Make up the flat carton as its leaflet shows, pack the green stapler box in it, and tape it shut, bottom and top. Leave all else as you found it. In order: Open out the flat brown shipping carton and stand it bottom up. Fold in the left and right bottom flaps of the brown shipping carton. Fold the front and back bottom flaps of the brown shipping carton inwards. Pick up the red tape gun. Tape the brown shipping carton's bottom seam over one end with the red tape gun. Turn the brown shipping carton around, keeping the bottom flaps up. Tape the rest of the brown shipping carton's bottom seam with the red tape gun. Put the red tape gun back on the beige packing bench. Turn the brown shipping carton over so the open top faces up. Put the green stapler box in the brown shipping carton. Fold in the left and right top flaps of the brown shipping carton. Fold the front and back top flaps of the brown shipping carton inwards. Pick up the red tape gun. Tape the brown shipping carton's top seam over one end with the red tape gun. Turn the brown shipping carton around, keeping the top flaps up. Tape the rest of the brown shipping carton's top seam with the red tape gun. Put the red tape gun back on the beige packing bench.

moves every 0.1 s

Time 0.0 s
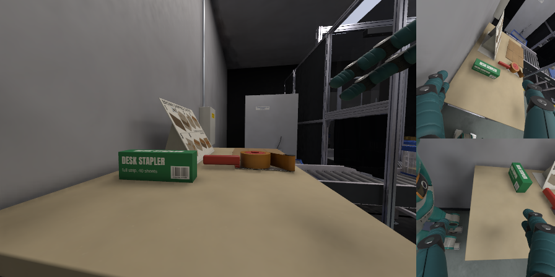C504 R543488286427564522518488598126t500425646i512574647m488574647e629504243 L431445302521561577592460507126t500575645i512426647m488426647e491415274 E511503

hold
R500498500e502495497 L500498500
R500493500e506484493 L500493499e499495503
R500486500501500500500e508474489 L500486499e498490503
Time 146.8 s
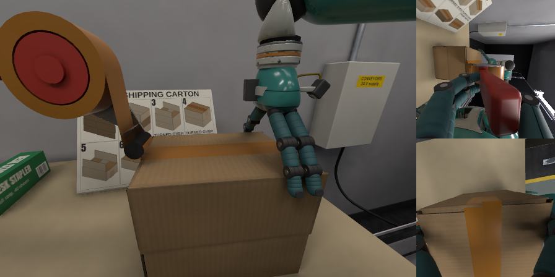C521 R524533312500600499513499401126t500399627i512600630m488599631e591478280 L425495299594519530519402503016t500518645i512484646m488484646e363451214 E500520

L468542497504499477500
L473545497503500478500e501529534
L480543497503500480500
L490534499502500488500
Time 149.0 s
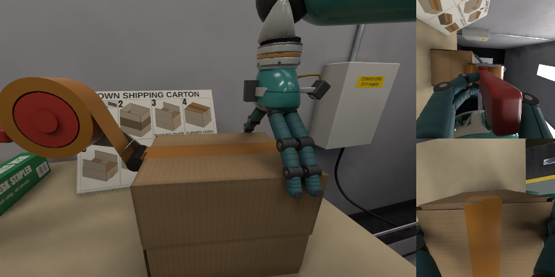C521 R524533312500600499512499401126t500399627i512600630m488598631e591478279 L417517301593490535490400499016t500517645i512484646m488483646e363468231 E500520

L507500501
L506502500
L505507500
L504510500
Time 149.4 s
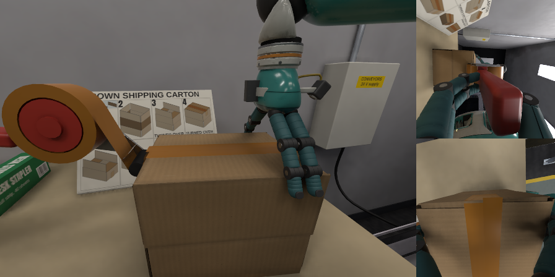C521 R524533312500600499512499401126t500399627i512600630m488598631e591478279 L417519302593491535491400499016t500517645i512484646m488483646e364469231 E500520

L504512500
L504513500
L504513500e504509510
L505512500
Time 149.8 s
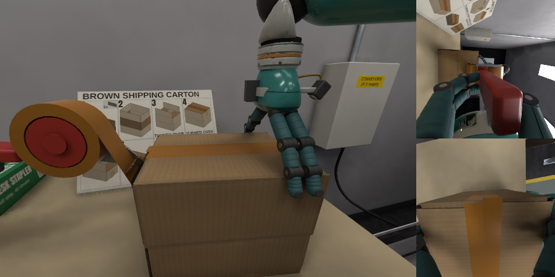C521 R524533312500600499512499401126t500399627i512600630m488598631e591478279 L417525301593491535491400499016t500517645i512484646m488483646e364473234 E500520

L504509501
R498502499 L503506500
L498499499500501499500t500474486i500516495
L491493498500501502500
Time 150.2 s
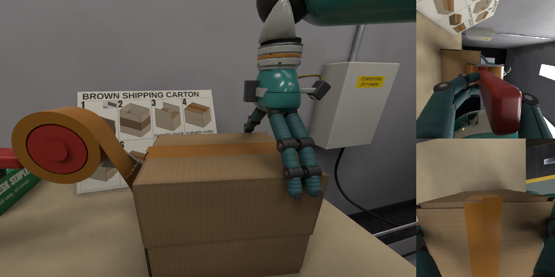C521 R524533312500600499512499401126t500399627i512600630m488598631e591478279 L417527301594492534492400499016t500517645i512483646m488483646e365474235 E500520

L483482497499500506500
L478472497499500509500
L481460498499500512500
L487452498498500513500
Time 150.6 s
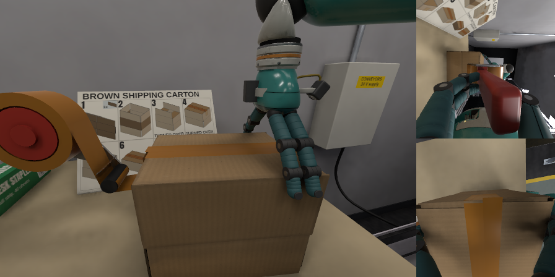C521 R524533312500600499513499401126t500399627i512600630m488598631e591478279 L409514300594509534509400501016t500517645i512483646m488483646e363463226 E500520

L493446499498500514500
L497446500498500514500
L500445501498500514500
L503446501498500514500
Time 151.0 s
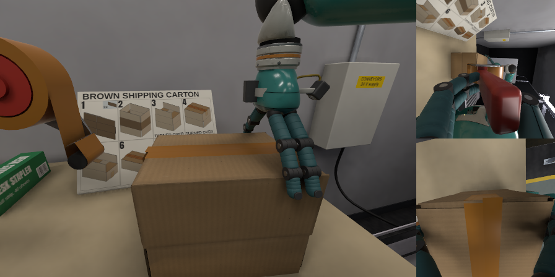C521 R523533312500600499513499401126t500399626i512600630m488598631e591478279 L408491300589531533532405504016t500517645i512483646m488483646e362450212 E500520

L507446501498500514500
L509450501498499512500
L506468501499499507500
L502488501
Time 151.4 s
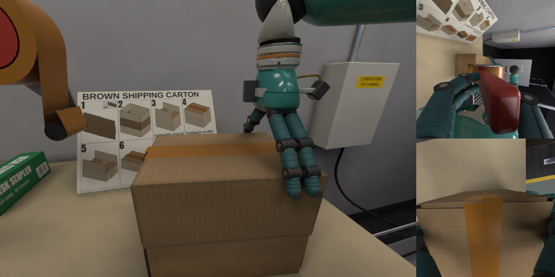C521 R523533312500600499513499401126t500399626i512600630m488598631e590478279 L411475300582546533547412507016t500517645i512483646m488483646e363447207 E500520

hold
hold
hold
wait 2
L500499499
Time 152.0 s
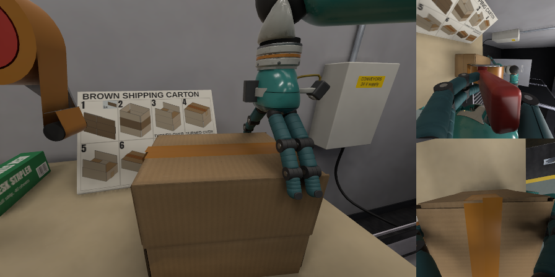C521 R523533312500600499513499401126t500399626i512600630m488598631e591478279 L411475300583546533546412507016t500517645i512483646m488483646e363447207 E500520

hold
hold
hold
Rt500502502i500499501m500498502 L505501495495501506500
Rt500499500i500500501m500500501 L510503489489501514500
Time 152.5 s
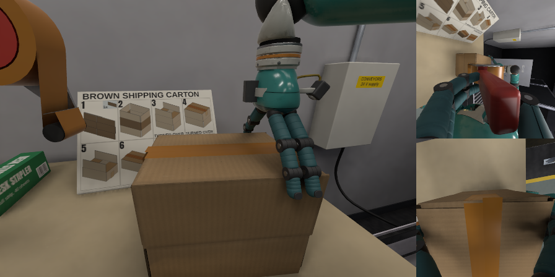C521 R524533312500600499513499401126t500399626i512600630m488598631e591478279 L411476299581550531550414509016t500517645i512483646m488483646e363447207 E500520

Rt500499499i500502499m500502499 L513505486487501518500
R499501500 L512508487487501518500
R499500500 L512511487487501517500
R500499500 L512513487487501517500
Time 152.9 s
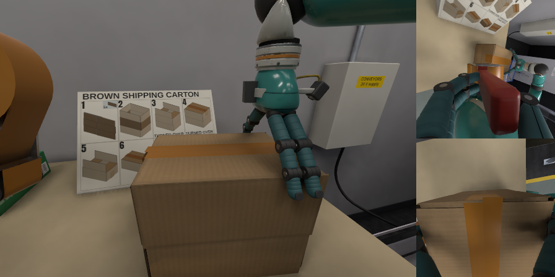C521 R523534312500600499513499401126t500398625i512602629m488601630e590478279 L416480293564575517571434523016t500517645i512483646m488483646e364446211 E500520

R500497500 L513514487487501518500
R500495500 L514516487487501518500
R500490500m500500499 L515520486487501518500
R500484500m500502498e500496501 L515524484487501518500e507497528
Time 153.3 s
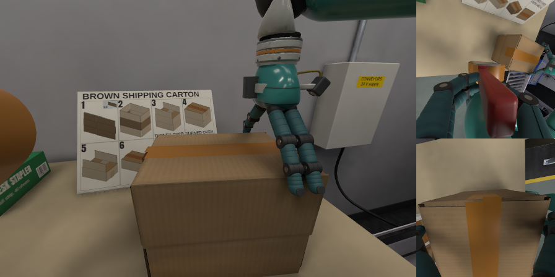C521 R523531312500600500513500401126t500398625i512602629m488600630e590477279 L422488287540591500586462532016t500516645i512483646m488483646e365446221 E500520

R500479499i500500499e500491501 L515528484487501518500
R500478499m500503498 L514530486487501517500
R501479500500500501500 L510534490486501514500
R502485500499501502500i500501499 L505538495485501510500
